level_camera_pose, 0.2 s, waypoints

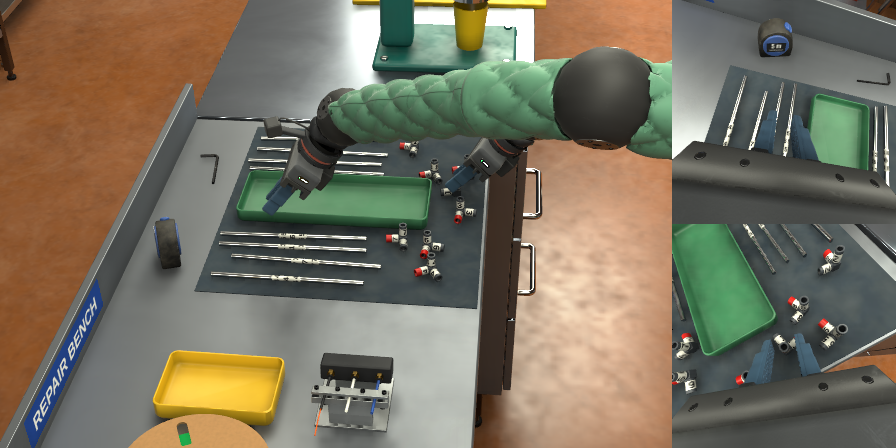R 164 1073 1561, -56 78 27, 44 0 90, 30. L -149 1017 1434, -60 79 9, 14 0 99, 21. Camera 1990, -3 60 80, 100 5 0
R541768640444578527544500590030 L463754608440579509514500599021

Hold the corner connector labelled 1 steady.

hold
